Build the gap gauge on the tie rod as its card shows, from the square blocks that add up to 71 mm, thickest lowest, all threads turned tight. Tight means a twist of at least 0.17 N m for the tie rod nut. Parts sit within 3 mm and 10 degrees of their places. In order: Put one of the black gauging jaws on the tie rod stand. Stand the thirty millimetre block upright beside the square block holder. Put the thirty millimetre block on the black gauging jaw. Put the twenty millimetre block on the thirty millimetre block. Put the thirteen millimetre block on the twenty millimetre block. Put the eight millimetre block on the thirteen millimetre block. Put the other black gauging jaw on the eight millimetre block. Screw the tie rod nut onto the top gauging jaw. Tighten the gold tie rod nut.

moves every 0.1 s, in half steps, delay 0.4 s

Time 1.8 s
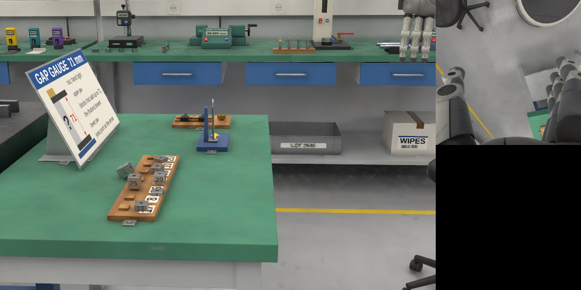C517 R650560686500600500461500408152t500408676i530590678m500590678r470590678e679411635

hold
B503500502
B511500507
B522500514
B533501521
B542501527
R496500499 B550501531
B557502535
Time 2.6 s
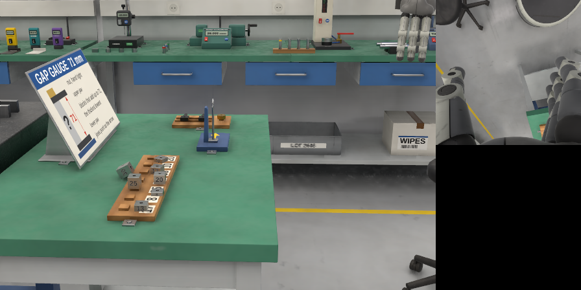C517 R644560686500600500463500407152t500408676i530590678m500590678r470590678e673411637

B562502539
B565502539
B565502541
B564503541
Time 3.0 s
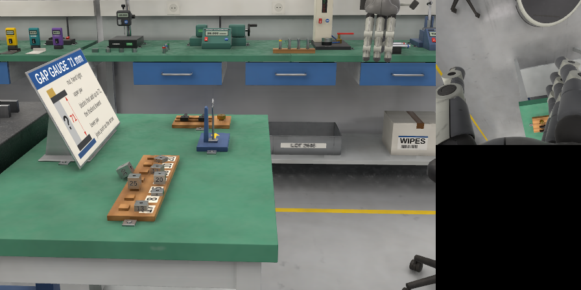C517 R612560687500600500472500404152t500408676i530590678m500590678r470590678e647411640

B561502538
B556502533
B549502531
B541501526
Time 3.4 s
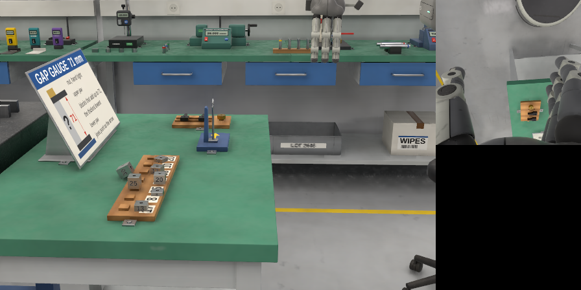C517 R566561683500600500486500401152t500408676i530590678m500590678r470590678e611411642

B532501518
B522501513
R504500500 B510500506
hold
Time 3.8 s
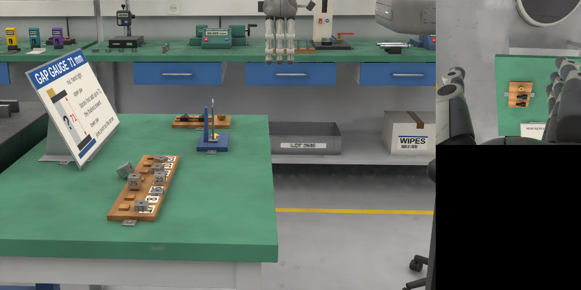C517 R537561678500600500494500400152t500408676i530590678m500590678r470590678e584411640

R506498500
hold
hold
hold
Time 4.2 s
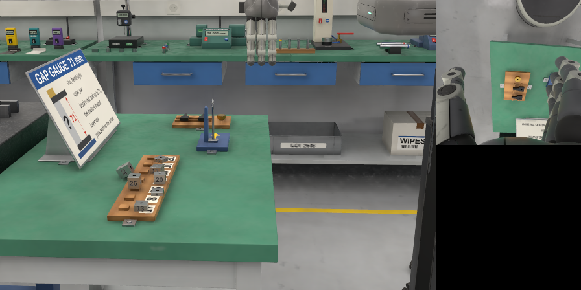C517 R532561676500600500496500400152t500408676i530590678m500590678r470590678e576412639

hold
hold
R500494500
R500484500e500484500
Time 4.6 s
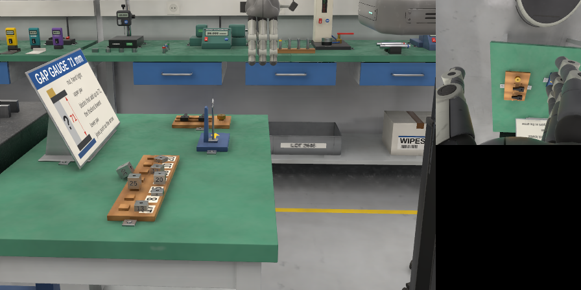C517 R532561676500600500496500400152t500408676i530590678m500590678r470590678e577411639

R500478500e498476502
R500482500e498482502
hold
hold
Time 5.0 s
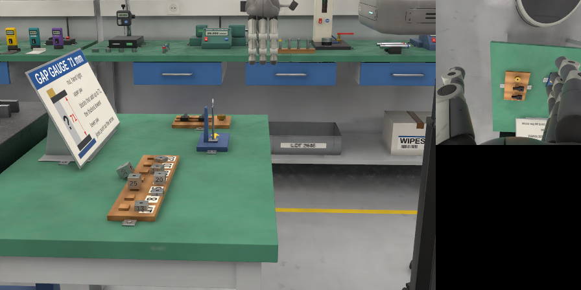C517 R532559676500600500496500400152t500408676i530590678m500590678r470590678e577410639

hold
hold
Ri500502499r500502499
Ri500510495r500510495
Ri500520490r500520490
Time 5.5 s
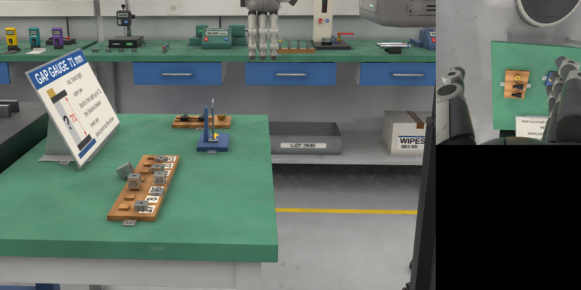C517 R532557676500600500496500400152t500408676i530590678m500590678r470590678e577408639

Ri500523487r500523487
Ri500523484r500523484
Ri500515488r500515488
Ri500509492r500509492
Ri500504497r500504497
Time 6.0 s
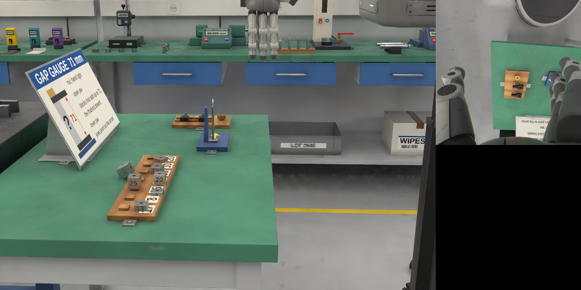C517 R532557676500600500496500400152t500408676i530605671m500590678r470605671e577408639

hold
R494502498t500508500m500493500
R485508493t500512500m500488500
R467516485t500511500m500489500
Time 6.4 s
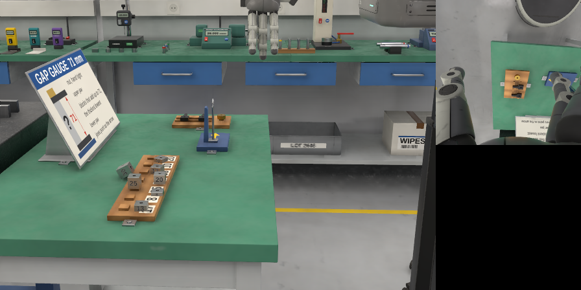C517 R532557676500600500496500400152t500407676i530624657m500590678r470624657e577408639

R444524477t500509499m500490499
R420532469500502500500t500507499m500489499
R405540460t500507500m500489500
R399544457t500506500m500488500
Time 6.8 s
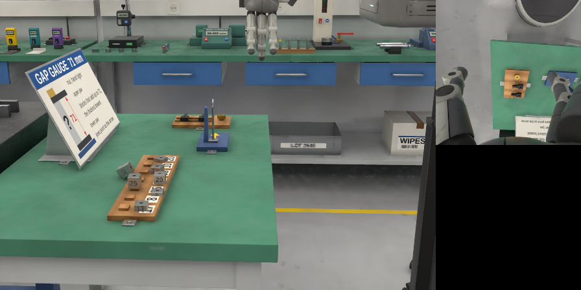C517 R529558675500600500496500400140t500417677i530625657m500580679r470625657e574409639

R403542460t500507500m500488500
R417534465t500508500m500488500
R434528472502502502500t500508499m500488500
R451520480t500509499m500488500
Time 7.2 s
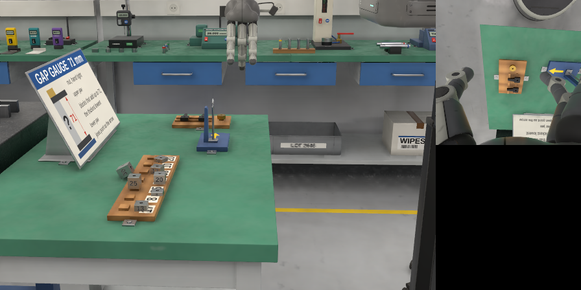C517 R511566668500600500495500400118t500425676i530625657m500567678r470625657e559418639

R469512487t500509500m500488500
R485506493t500509500m500495500
R494502498t500510500m500495500
Rt500510500m500496500
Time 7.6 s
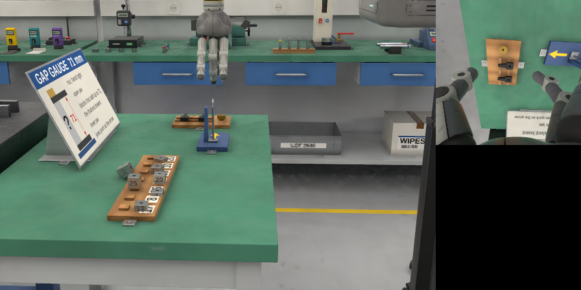C517 R494573661501600500494500400094t500434676i530625657m500552678r470625657e548426636

R500500500t500510500
Rt500506500m500499500
Rt500506499i500498502m500489498r500498502
Rt500502500i500500499m500499500r500500499
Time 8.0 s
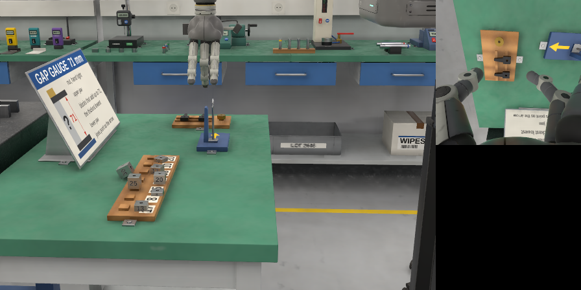C517 R491574659500600500494500400075t500445676i530625657m500543678r470625657e547427636

R498502500t500505500i500500499m500502500r500500499
R490510503i500501499m500505501r500501499
R477524508
R459544515
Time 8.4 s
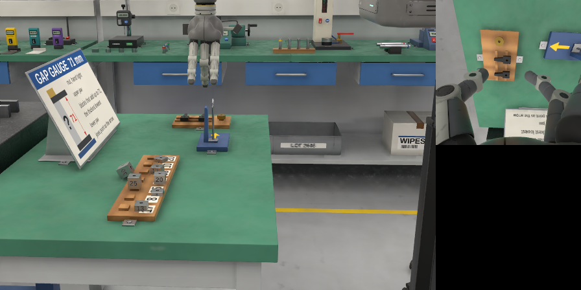C517 R491574659500600500494500400060t500453676i530624658m500536677r470624658e547427636

R444556519
R444558517500498500500
R455548514
R469532509
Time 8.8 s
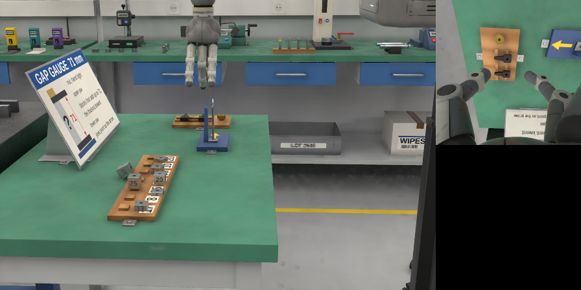C517 R487578660500600500494500400060t500456676i530625657m500540678r470625657e543434638

R481516506
R492508503
hold
hold
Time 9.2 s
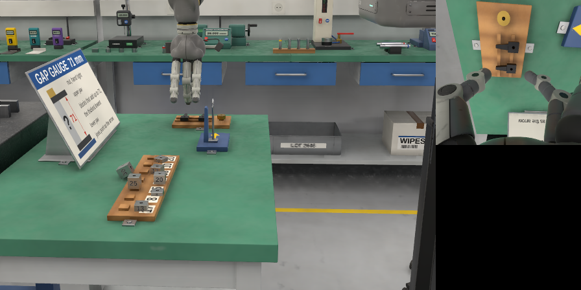C517 R476590664501600500495500400060t500457676i530625657m500540678r470625657e536448640

R500502500
R500512500
R500526500
R500540500
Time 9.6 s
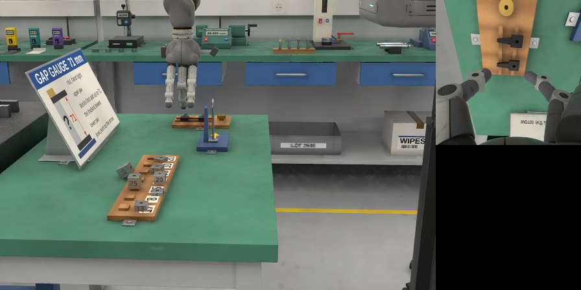C517 R474592665500600500495500400060t500457676i530625657m500540678r470625657e536449640

R500546502500500502500
R500538500
R500522500
R500508500
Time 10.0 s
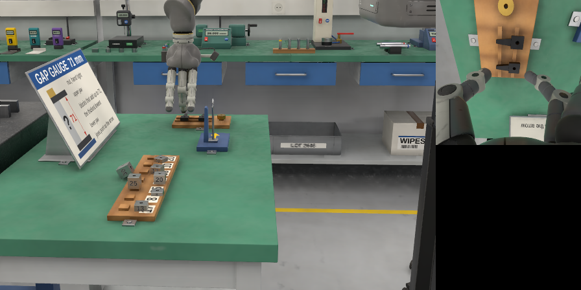C517 R474597665500600500495500400060t500457676i530625657m500540678r470625657e534453641

hold
hold
R500500500t500504500m500496500
Rt500505500m500495500
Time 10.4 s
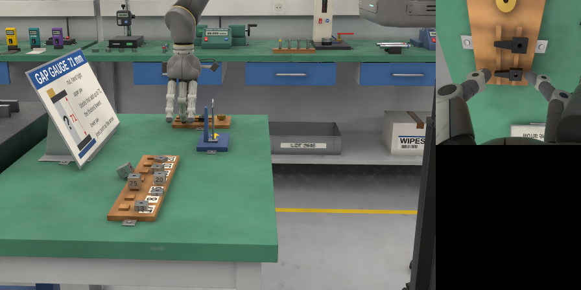C517 R474603665499600500495500400060t500457676i530625657m500540678r470625657e533458641

Rt500505500m500495500
Rt500505500m500495500
Rt500505500m500495500
Rt500501500m500499500
Rt500505499i500498502m500491498r500498502
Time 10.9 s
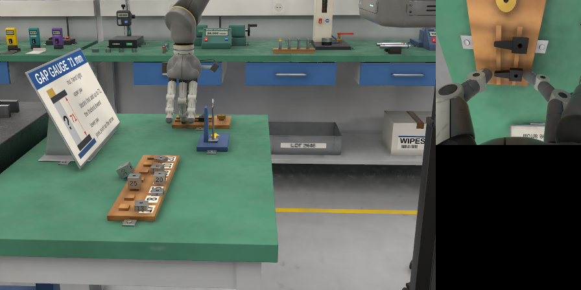C517 R474603665499600500495500400053t500460676i530625657m500537678r470625657e533458641

Rt500511497i500493506m500483495r500493506
R500498500t500515496i500493506m500477493r500493506
R500488500i500492506r500492506
R502472496t500515496i500492506m500477493r500492506
R507448483i500492506r500492506
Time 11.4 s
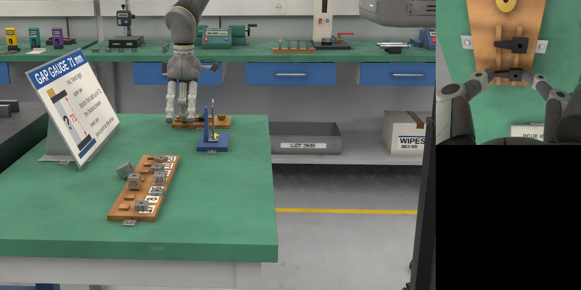C517 R474603665499600500495500400047t500463676i530622659m500533678r470622659e533458641

R515430465i500492505r500492505
R523420442i500492505r500492505
R531420422i500492505r500492505e518406447
R535424413i500492505r500492505
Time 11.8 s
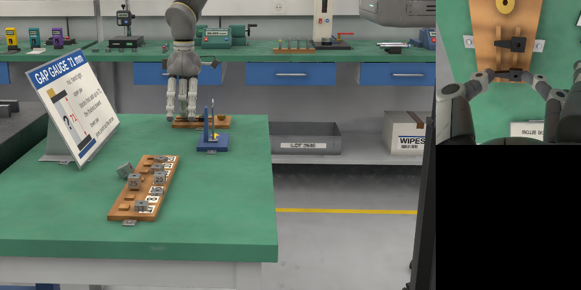C517 R475597663499600500495500400046t500464675i530612667m500533678r470612667e535452640

R540430407
R542444401
R543458397
R543476397
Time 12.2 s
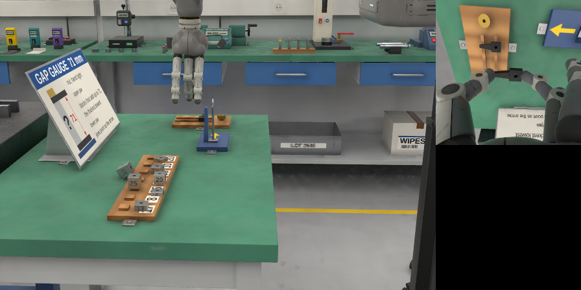C517 R481579648498600500495500400046t500464675i530602673m500533678r470602673e539432630

R540490403
R533504422
R525512444
R515516467
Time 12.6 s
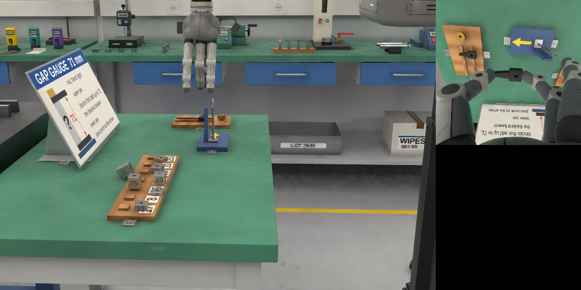C517 R491570625499600500495500400046t500464675i530599675m500533678r470599675e545418617

R505514486
R502510496
hold
R500500500
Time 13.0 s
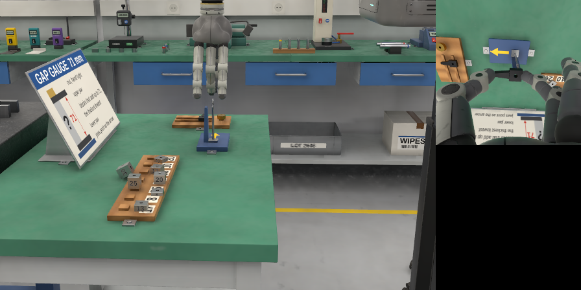C517 R496572612499600500495500400046t500464675i530599675m500533678r470599675e544416609

hold
hold
R500506500500502500500
R500510500502504500500
R498514500
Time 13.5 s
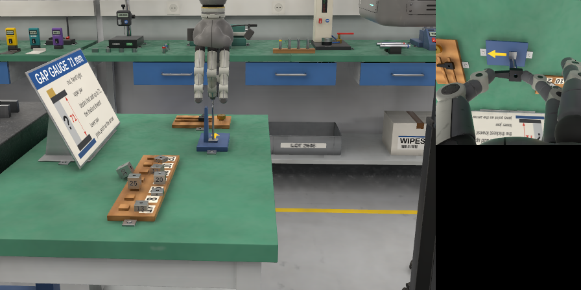C517 R496573612499600500495500400046t500464675i530599675m500533678r470599675e543417610

R500518500
R500532500
R500546500
R500554500
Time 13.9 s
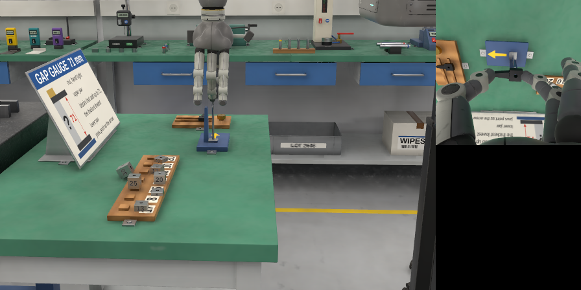C517 R496575612499600501493501400046t500464675i530599675m500533678r470599675e541418609

R500554500
R500554500
R500554500
R500552500
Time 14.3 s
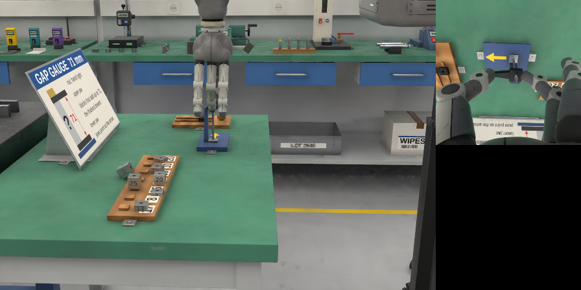C517 R496585612500600501493501400046t500464675i530599675m500533678r470599675e536425609

R502548500
R502534500
R500520500
R500508500
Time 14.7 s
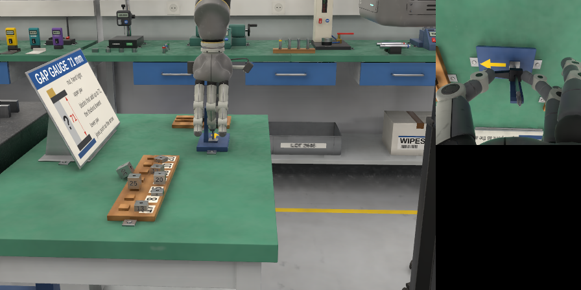C517 R496597612500600501493501400046t500464675i530599675m500533678r470599675e529435609

hold
hold
Rt500507498m500488497
Rt500499500m500499500
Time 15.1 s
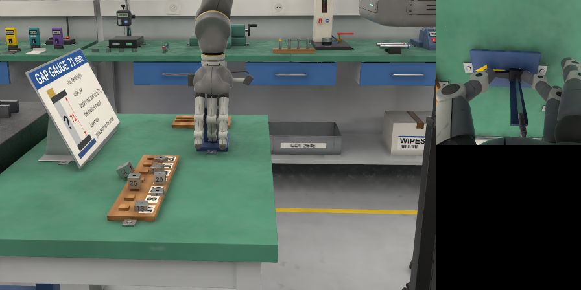C517 R496602612500600501493501400046t500464675i530599675m500533678r470599675e527439609

Rt500499500m500501500
Rt500498500m500503500
Rt500497500m500503500
Rt500495500i500507496m500505500r500507496
Rt500496500i500514491r500514491
Rt500498500i500514491r500514491
Ri500514490r500514490
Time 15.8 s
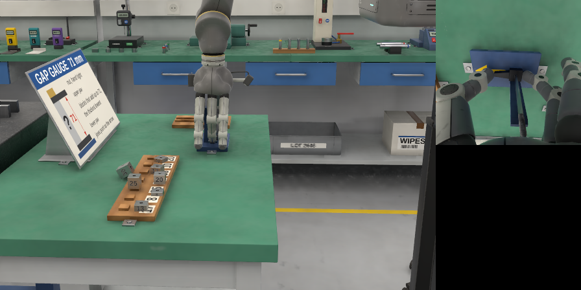C517 R496602612499600501493501400052t500461675i530599675m500536678r470599675e527439609

Ri500513490r500513490
hold
Ri500506495r500506495
R500494500
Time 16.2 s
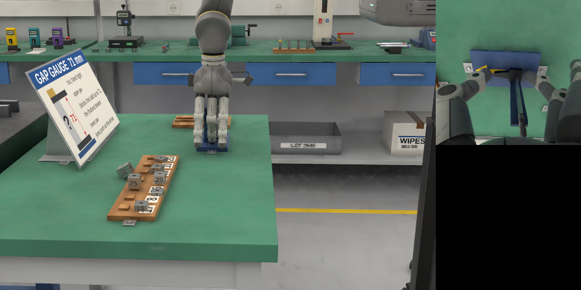C517 R496602612499600501493501400059t500458675i530614665m500540678r470614665e527439609

R500482500
R500458500
R502430500
R500408500
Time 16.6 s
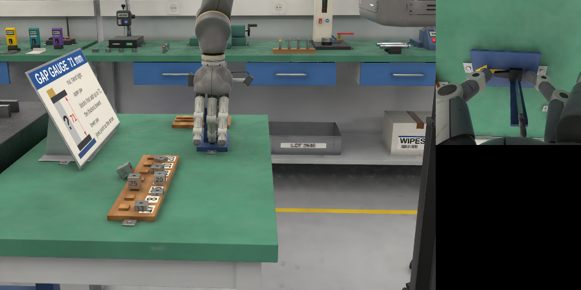C517 R496602612499600501493501400059t500458675i530624657m500540678r470624657e527439609

R502396498e559422495
R493398489e555430485
R479408468
R459436442
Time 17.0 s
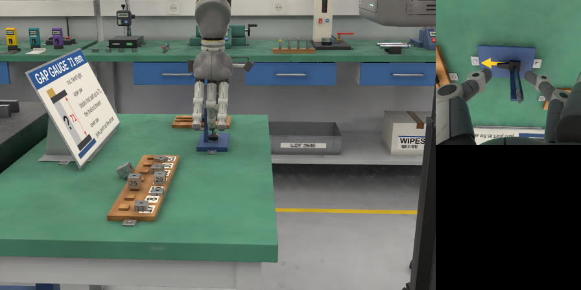C517 R496588612499600501493501400059t500458675i530625657m500540678r470625657e534427609

R441476417
R430502402
R426510398
R428510398498498500500
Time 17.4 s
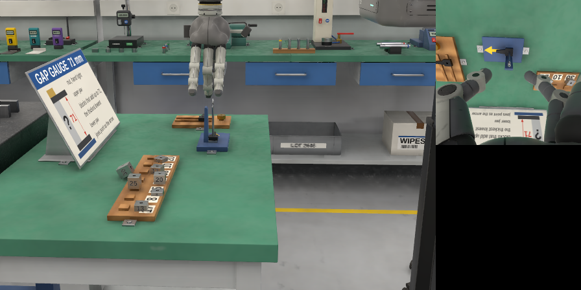C517 R492568605499600501493501400059t500458675i530625657m500540678r470625657e544414604

R430508398498498500500
R432508402
R435508408
R444508421
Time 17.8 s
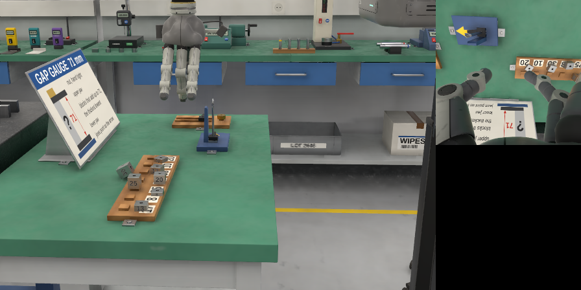C517 R476569583500600500494500400059t500458675i530625657m500540678r470625657e536422592

R455506436
R468504455
R480502472
R491500487
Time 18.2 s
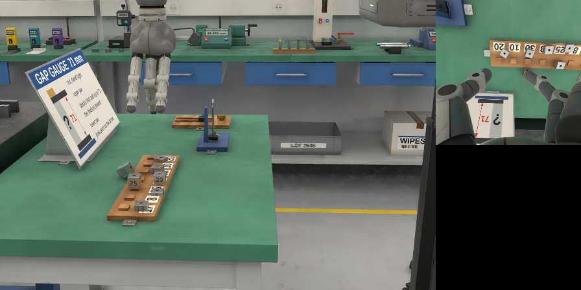C517 R462571563501600500494500400059t500458675i530625657m500540678r470625657e529432581

R496500496
hold
hold
R500500500
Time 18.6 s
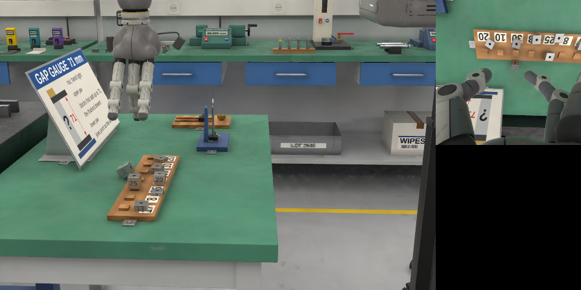C517 R457572556500600500494500400059t500458675i530625657m500540678r470625657e527436577

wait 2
R498500500500512498500t500508500m500492500
R496500498500528498500t500511500m500488500
R494500498500552496500t500511500m500489500
R490500497500574494500t500504500m500495499
R488500495503584492500t500513497i500497503m500481494r500497503
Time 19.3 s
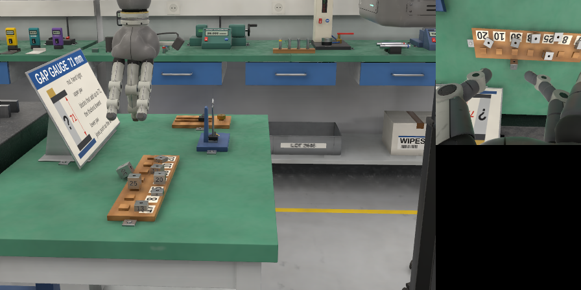C517 R456572556500600500490500400056t500459675i530625657m500538678r470625657e526436577

R488504497505586492500t500501500i500500499m500497500r500500499
R488508495504586494500t500511497i500498502m500485496r500498502e493528463
R488510495504588494500t500498502i500502498m500508503r500502498
R488516497507588493500
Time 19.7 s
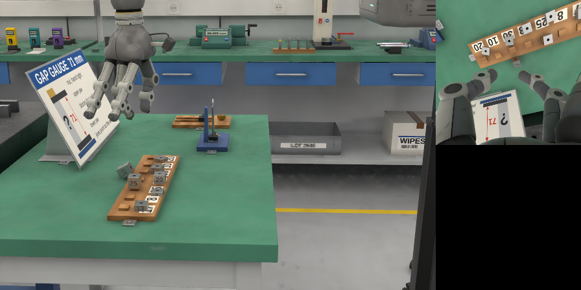C517 R455572555505600500442503418031t500470675i530624658m500524676r470624658e525440572

R486522499509586493500
R486528497511586493500i500503497r500503497
R488530495511586493500t500499500
R488532495511586493500
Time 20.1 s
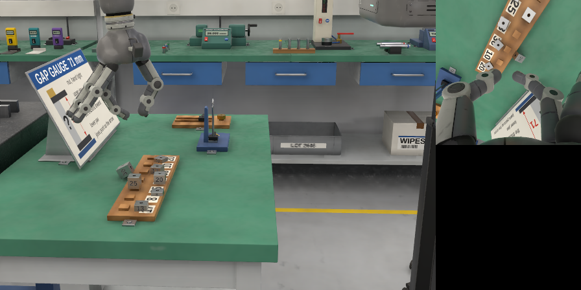C517 R452574554510599499404509473027t500473675i530623659m500523677r470623659e524447565

R488534497513586493500
R488534497515586493500r500504496
R488534497515586493500
R488534495517584493500
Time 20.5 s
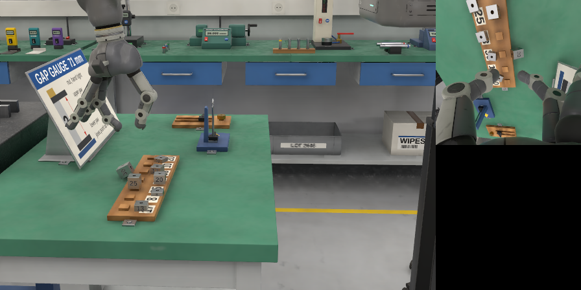C517 R449581553516599499410515540032t500471676i530622660m500527678r470622660e521459559

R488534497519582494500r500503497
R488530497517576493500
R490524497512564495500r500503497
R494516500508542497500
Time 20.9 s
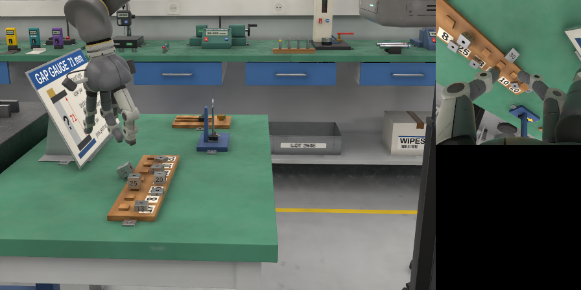C517 R447588552521598499455511589032t500471676i530622659m500527678r470622660e519474557

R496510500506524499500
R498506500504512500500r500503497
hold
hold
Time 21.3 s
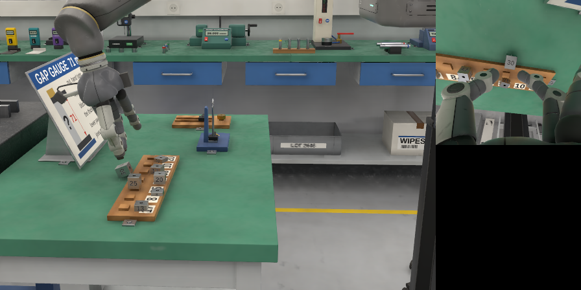C517 R445594551525597498502502600032t500471676i530622659m500527678r470621660e518487559

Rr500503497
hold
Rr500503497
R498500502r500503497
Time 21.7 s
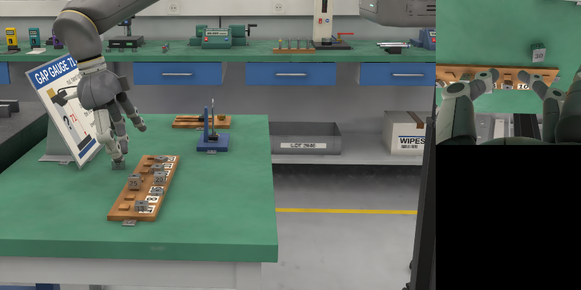C517 R445594551525597499507500600032t500471676i530622659m500527678r470620661e518488560

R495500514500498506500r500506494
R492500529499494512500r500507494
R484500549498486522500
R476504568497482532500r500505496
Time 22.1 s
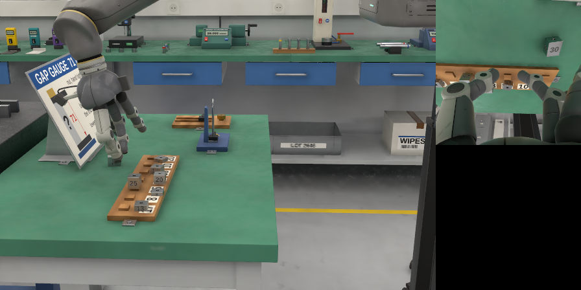C517 R444594552524597499507500600032t500471676i530622659m500527678r470618663e518489560

R476504572499482534500r500502498
R479502564501484530500r500501499
R484502547502488522500
R490502527501494514500e504480502
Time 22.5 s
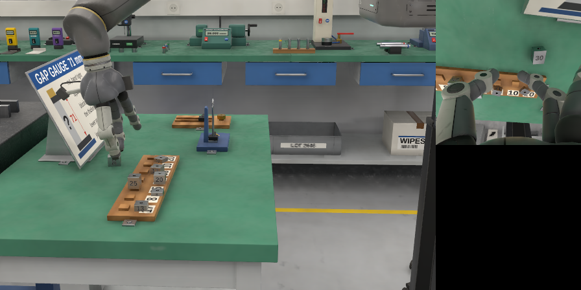C517 R440595562509600498497502600032t500471676i530622659m500527678r470624658e518475559

R495500514501498508500
hold
R500500502
hold
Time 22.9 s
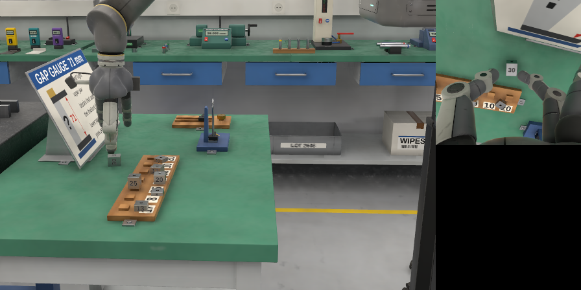C517 R437596572493600499488501599032t500471676i530622659m500527678r470624657e519466561

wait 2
R500512500
R500524500
R500536500498498500500
R500540500
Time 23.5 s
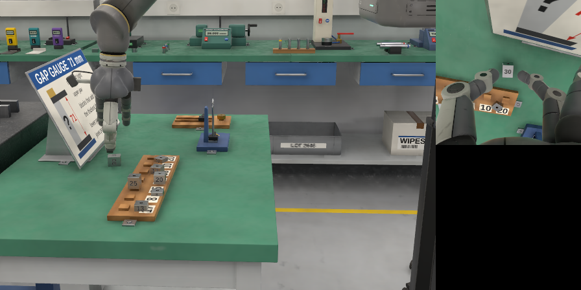C517 R436596573491600499488500599032t500471676i530622659m500527678r470624657e519466561

R500534500
R500520500
hold
hold
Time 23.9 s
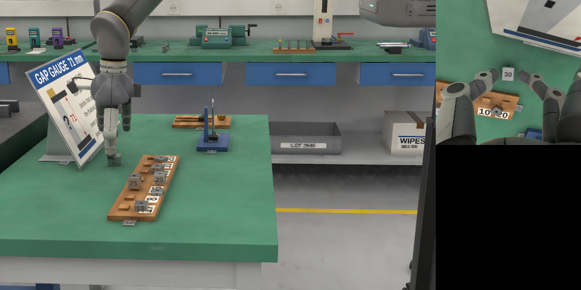C517 R436603573492600499487500599032t500471676i530622659m500527678r470624657e518472562

hold
hold
Rt500504500i500503497m500496500
Rt500505500m500495500
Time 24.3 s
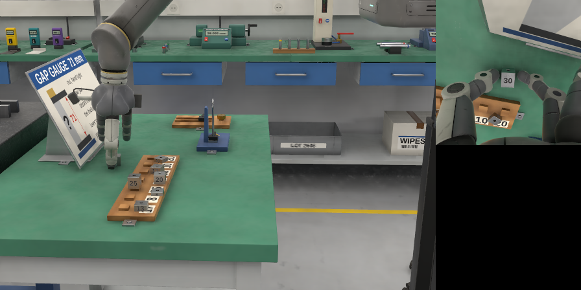C517 R436606573491600498487500599032t500471676i530622659m500527678r470624657e518474563

R500500500t500505500m500495500
Rt500505500i500503497m500495500
Rt500505500m500495500
Rt500501500m500499500
Rt500504499i500503497m500494498r500498501
